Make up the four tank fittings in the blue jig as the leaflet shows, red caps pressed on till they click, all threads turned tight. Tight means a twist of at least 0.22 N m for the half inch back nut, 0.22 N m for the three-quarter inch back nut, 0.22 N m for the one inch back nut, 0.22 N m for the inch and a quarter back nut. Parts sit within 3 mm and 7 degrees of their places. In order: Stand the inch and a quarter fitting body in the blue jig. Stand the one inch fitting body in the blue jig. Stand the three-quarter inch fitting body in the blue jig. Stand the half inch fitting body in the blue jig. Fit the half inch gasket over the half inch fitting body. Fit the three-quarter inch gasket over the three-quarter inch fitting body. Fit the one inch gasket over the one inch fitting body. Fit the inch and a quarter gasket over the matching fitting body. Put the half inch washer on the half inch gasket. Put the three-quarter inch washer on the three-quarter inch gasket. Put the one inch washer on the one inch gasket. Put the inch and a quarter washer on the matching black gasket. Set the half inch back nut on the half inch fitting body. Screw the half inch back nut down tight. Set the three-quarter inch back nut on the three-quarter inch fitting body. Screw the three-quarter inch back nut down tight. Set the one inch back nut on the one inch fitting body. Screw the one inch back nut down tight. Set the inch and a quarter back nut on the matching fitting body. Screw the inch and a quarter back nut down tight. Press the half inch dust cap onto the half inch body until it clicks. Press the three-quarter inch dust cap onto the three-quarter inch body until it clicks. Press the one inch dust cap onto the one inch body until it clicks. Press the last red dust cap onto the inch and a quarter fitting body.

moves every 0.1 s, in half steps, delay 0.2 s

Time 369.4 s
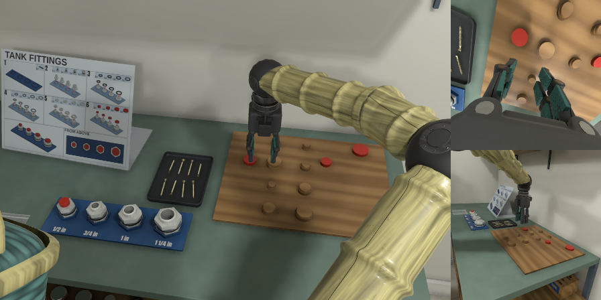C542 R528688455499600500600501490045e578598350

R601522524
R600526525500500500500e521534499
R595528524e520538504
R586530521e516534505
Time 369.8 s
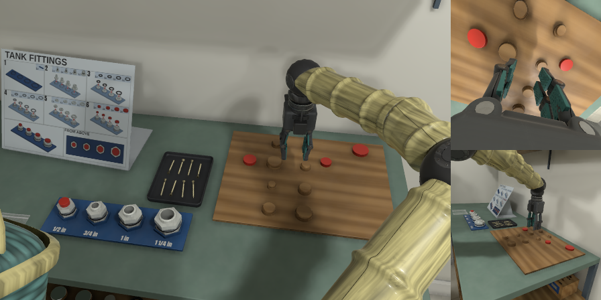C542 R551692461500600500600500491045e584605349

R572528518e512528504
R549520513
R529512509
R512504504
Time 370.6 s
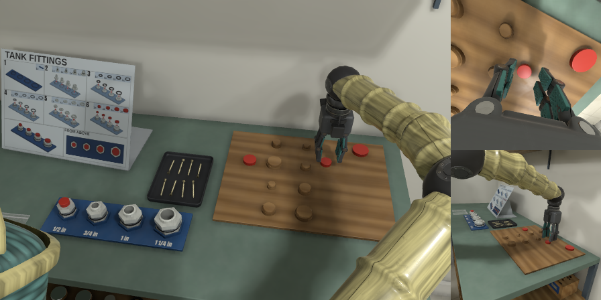C542 R574700466500600500600500491045e588614350

hold
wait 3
R496510499
R493522498
R496528499
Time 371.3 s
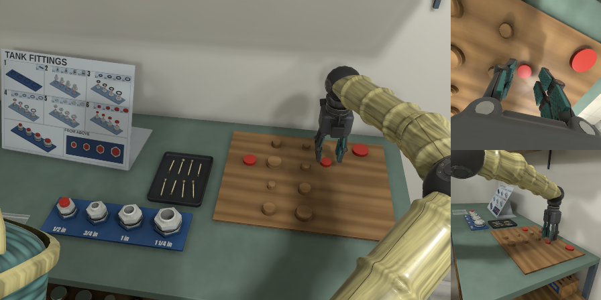C542 R574700466500600500600500491045e588614350

R497526499
R498514501
hold
hold
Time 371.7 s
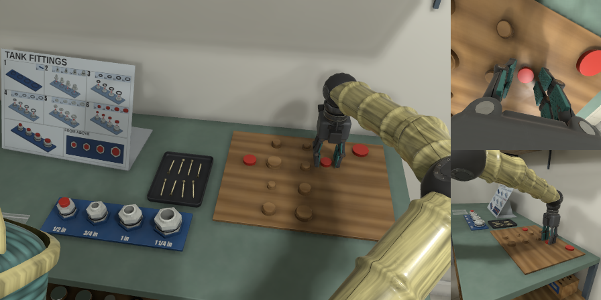C542 R573706466500600500600500491045e588615351

R497498499500500500475
hold
hold
R500500500
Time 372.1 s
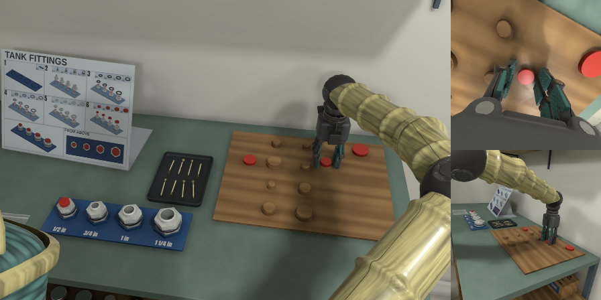C542 R573706466500600500600500491039e588616351

hold
hold
hold
R497486499
R497472499e502494493
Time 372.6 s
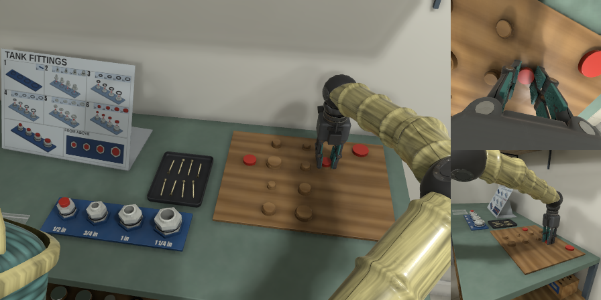C542 R573706466500600500600500491029e588616351

R489450498e499484492
R474440492e496474489
R441454482e490466489
R410478472500502500500e487468494
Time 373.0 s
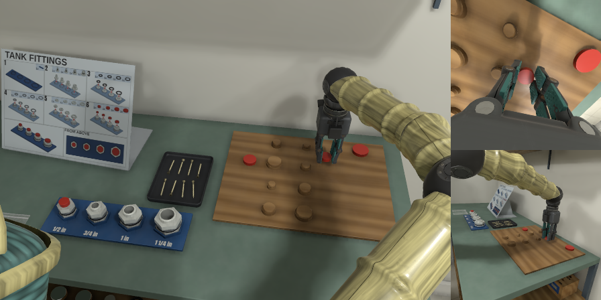C542 R572699466500600500600500491029e588614350

R394490469e485470499
R390494470498502501500e482472502
R392496468498502501500e477474508
R392496468e475474508
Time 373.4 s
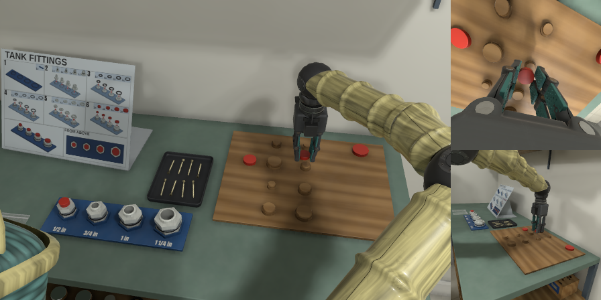C542 R552694460500600501600500490029e585607348

R392494468e474474509
R392494470501502502500e470474512
R390494470e465474516
R392496468498502501500e462474519
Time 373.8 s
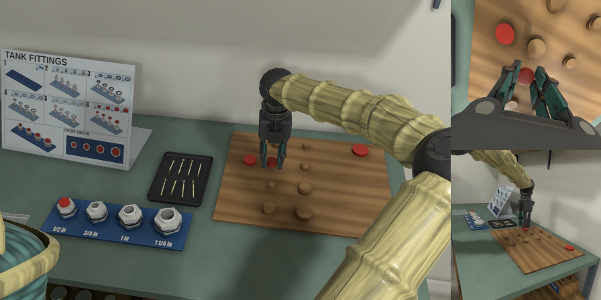C542 R529693454501600500599499489029e580600350

R392496468498502501500e458474521
R392496470e457474521
R392496470e453476523
R394494469500502500500e448474522
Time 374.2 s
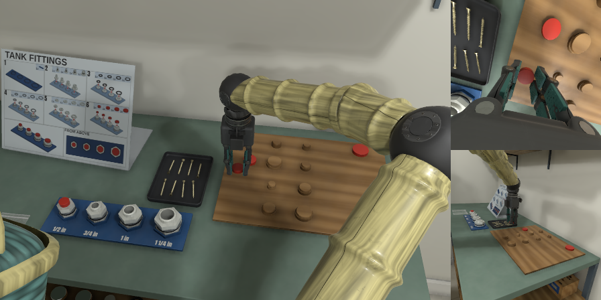C542 R506692447501600500599499488029e571594354

R392494470e446476523
R392494468499502503500e443478524
R394496469e441478525
R394496469501502502500e439480525
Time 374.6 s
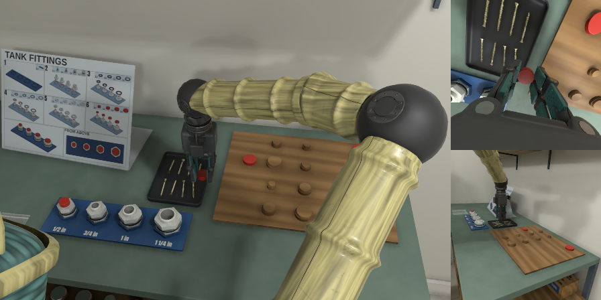C542 R482691440501600500599499486029e560589359

R392496470e434480525
R394498469500502500500e430482524
R392496470e428484523
R392498470e425486522
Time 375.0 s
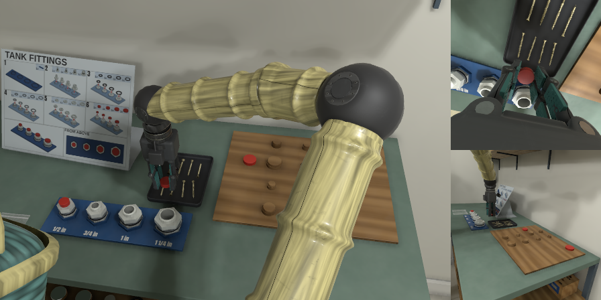C542 R459690434500600501599500485029e546583364

R394498469e422486520
R396500468498502501500e424488518
R404500472e429492516
R418500477501502502500e439496513
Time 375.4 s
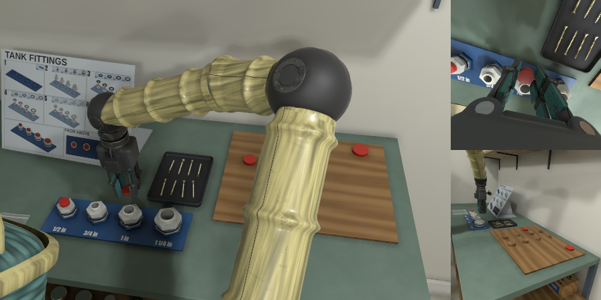C542 R436690427501600500599499484029e529580369

R442500484e458496508
R464500489e474498505
R485500494e491500503
hold
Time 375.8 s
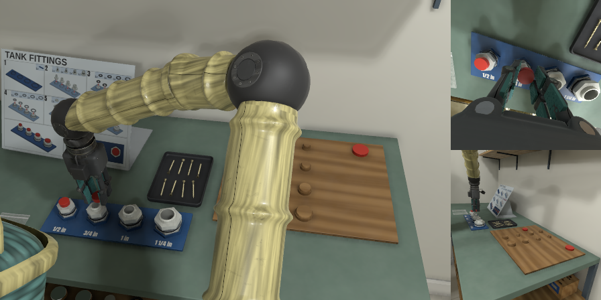C542 R420690423500600500599500483029e515578372

R500500500
hold
hold
hold
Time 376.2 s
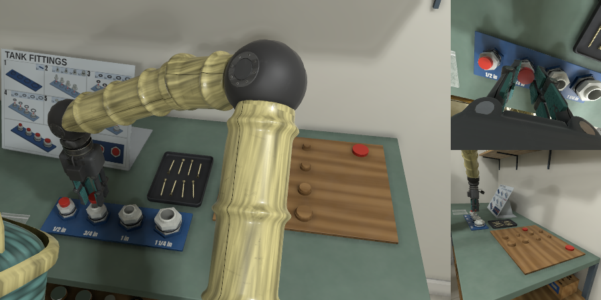C542 R419690423500600500599500483029e513578372

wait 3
R501500497
R500502494
R499504490
R498506488
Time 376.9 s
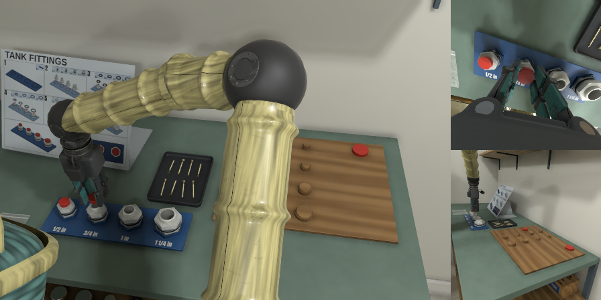C542 R419690422500600500599500483029e513578372

R499506490
R499508492
R499508496
R499508498
